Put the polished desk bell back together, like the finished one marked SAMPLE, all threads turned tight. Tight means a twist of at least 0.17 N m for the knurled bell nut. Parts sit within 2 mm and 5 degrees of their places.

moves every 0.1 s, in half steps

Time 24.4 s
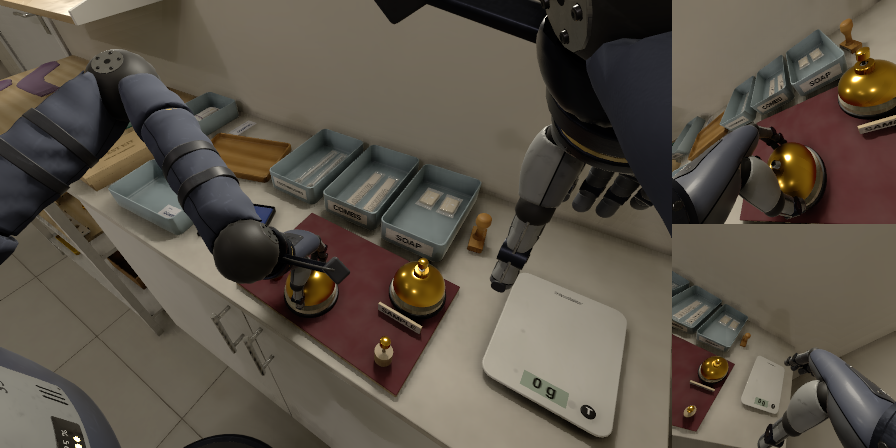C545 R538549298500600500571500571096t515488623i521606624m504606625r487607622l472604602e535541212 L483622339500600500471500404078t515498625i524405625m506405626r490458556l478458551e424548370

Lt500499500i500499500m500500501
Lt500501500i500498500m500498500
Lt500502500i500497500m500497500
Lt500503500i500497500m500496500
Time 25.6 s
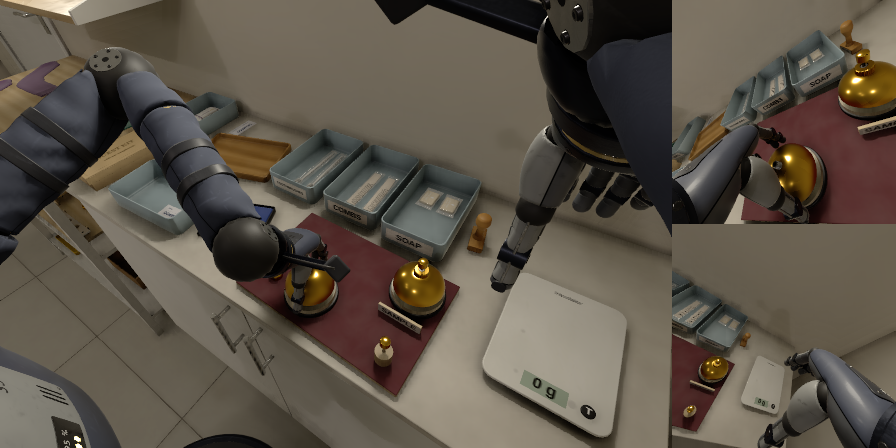C545 R538549298500600500571500571096t515488623i521606624m504606625r487607622l472604602e535541212 L483621339500600500471500404094t515508624i524399625m506399626r490460563l479461558e423547370

L498464500r500500502
L498460500r500500502
L500462500
L500472500
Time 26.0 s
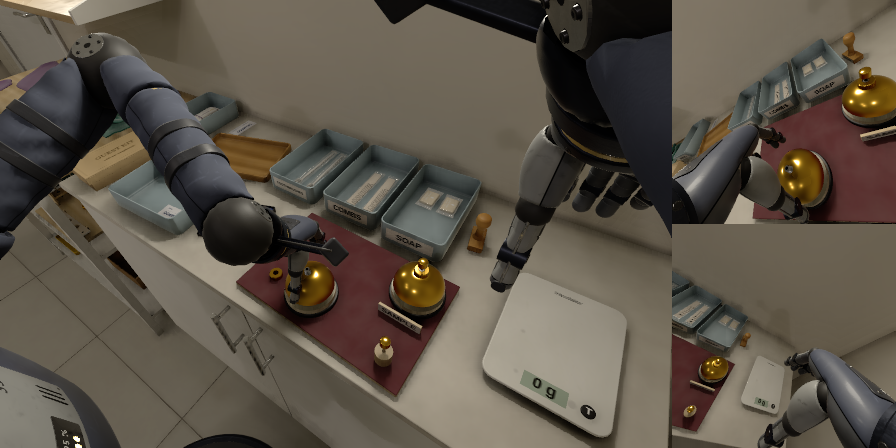C545 R538549298500600500571500571096t515488623i521606624m504606625r487607622l472604602e535541212 L483613339500600500472500404094t515508624i524399625m506399626r490460566l478462559e421542370

hold
L500498500
L500500500
hold
L496496502t500492500i500509500m500507499
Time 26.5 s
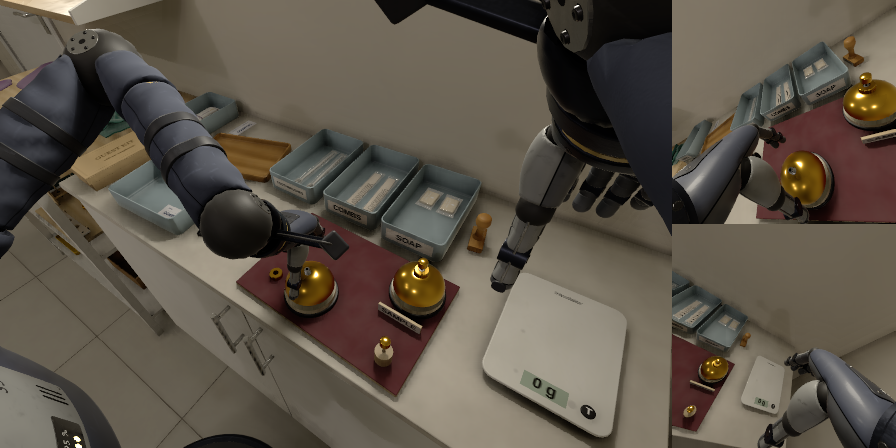C545 R538549298500600500571500571096t515488623i521606624m504606625r487607622l472604602e535541212 L483611339500600500471500404094t515508624i524399625m506399626r490460566l478462559e421542370

L489490505t500489500i500513500m500511499
L477492514t500490500i500511500m500511500
L464506523t500490499i500511500m500512500
L453518530t500489500i500512500m500512500
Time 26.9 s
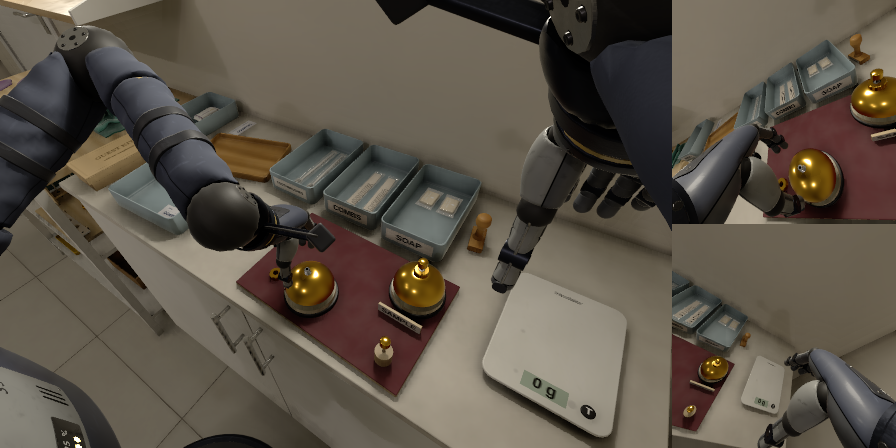C545 R539549298500600500571500571096t515488623i521606624m504606625r487607622l472604602e535541212 L479610340500600500471500404070t515496625i524412625m506410625r490460566l478462559e416541373

L449528531t500489500i500511500m500512500e456508524
L453532528t500489500i500505500m500507500
L462532523t500497500i500505500m500505500
L472528516t500497500m500504500
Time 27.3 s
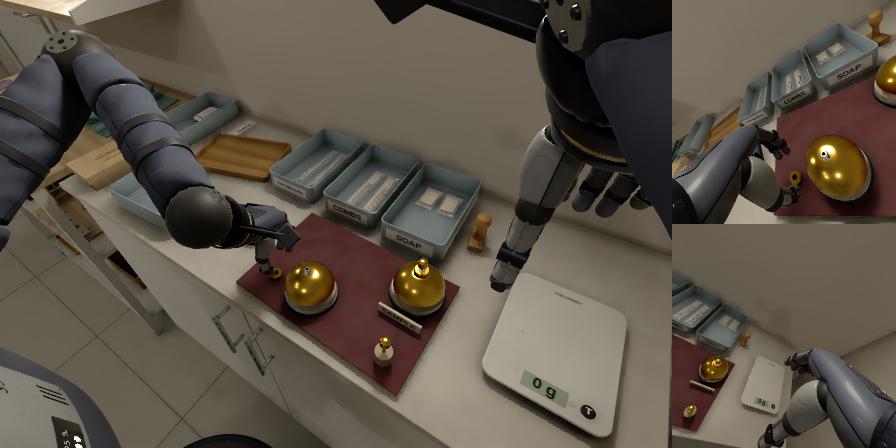C545 R538549298500600500571500571096t515488623i521606624m504606625r487607622l472604602e535541212 L468617347500600500471500404043t515482624i524424626m506424625r490460566l478462559e407544378

L483526510t500501500i500501500m500501500
L489520505t500494499i499503499m500502499r500500499l501499500
L496512502t500497500i499500500m500501500r500499500
L500506500t500495500i500503500m500503500
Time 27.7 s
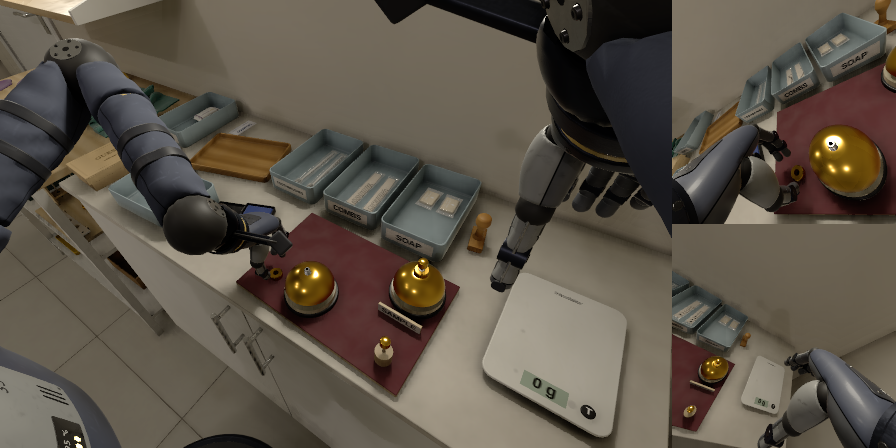C545 R538549298500600500571500571096t515488623i521606624m504606625r487607622l472604602e535541212 L465621349500600500471500404037t515479624i523428625m506427625r490460565l479461559e405547379

Lt500501500i500499500m500500501r500500501
hold
Li500498500
hold
hold
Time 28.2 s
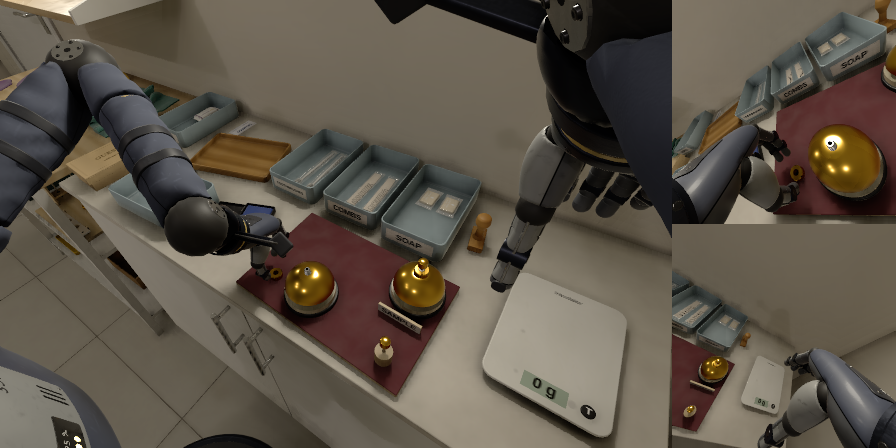C545 R538549298500600500571500571096t515488623i521606624m504606625r487607622l472604602e535541212 L465622349500600500471500404038t515480624i523427625m506427626r490460566l479461559e405547379

L500510500
L500522502
L500528502
L500528500
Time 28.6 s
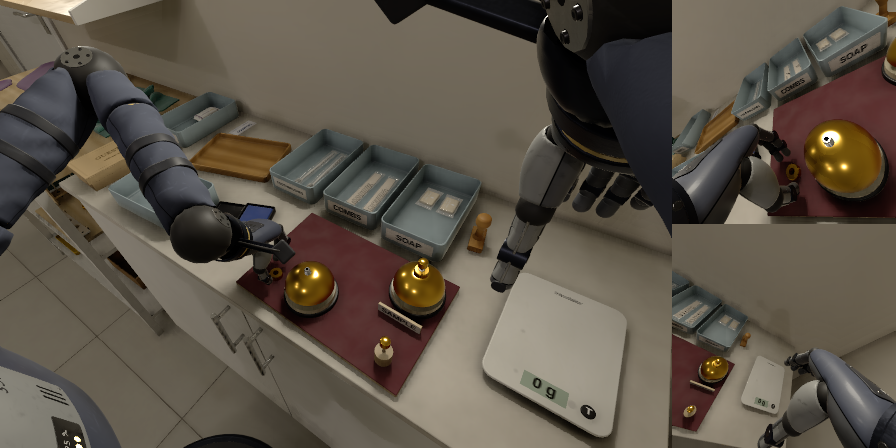C545 R538549298500600500571500571096t515488623i521606624m504606625r487607622l472604602e535541212 L465626349500600500471500404038t515480624i523427625m506427626r490460566l479461559e406549380

L498524500
L500518500
hold
hold
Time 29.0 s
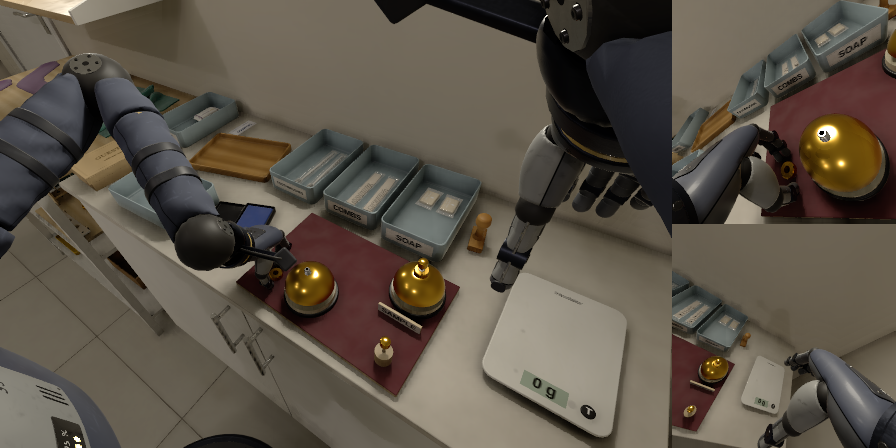C545 R538549298500600500571500571096t515488623i521606624m504606625r487607622l472604602e535541212 L465629349500600500472500404038t515480624i523427625m506427625r490460566l479461559e407552380

hold
L500504500t500492500i500508500m500509500
Lt500488500i500511500m500512500
Lt500488500i500512500m500513500
